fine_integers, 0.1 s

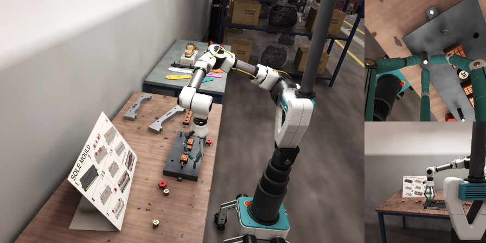R 471 149 96, 1 0 -100, 37 -93 1, 19, tips 0 -16 199, 14 8 199, -14 8 199. Base. Camera 527 1080 900, 2 -84 -55, -100 -6 7
47135,14949,9603,30799,5963,71,1889,0,-1577,19884,1368,775,19923,-1377,824,19928,0,0,0

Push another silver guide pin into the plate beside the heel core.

47148,14901,9468,30798,5964,72,1115,0,-1348,19883,970,576,19922,-962,616,19927,-2,-1,0
